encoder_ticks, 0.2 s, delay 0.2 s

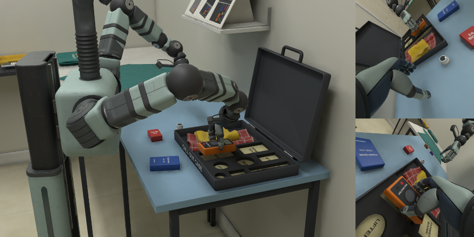R joints 121 18 53 93 20 -44 -98, 450 4 874, -5 -2 -100, -28 96 0, 52, tips 12 6 105, 17 71 106, 3 71 105, -11 71 102. L joints 170 28 -41 114 -32 -42 -80, 383 369 924, 0 -1 -100, -57 82 -1, 66, tips 13 0 105, 17 -79 105, 3 -79 105, -11 -79 102. Torso joints 613. Base. Camera 258 -1296 1484, 5 93 -37, 100 -6 -2
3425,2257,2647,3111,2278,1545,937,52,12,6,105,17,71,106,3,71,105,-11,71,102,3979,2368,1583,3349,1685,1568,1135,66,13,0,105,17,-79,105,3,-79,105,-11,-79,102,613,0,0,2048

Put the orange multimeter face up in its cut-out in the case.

3418,2254,2640,3103,2274,1545,930,37,12,35,100,17,54,104,4,61,104,-10,67,102,3979,2368,1582,3350,1685,1568,1135,66,12,0,105,17,-79,105,3,-79,106,-11,-79,102,613,0,0,2048
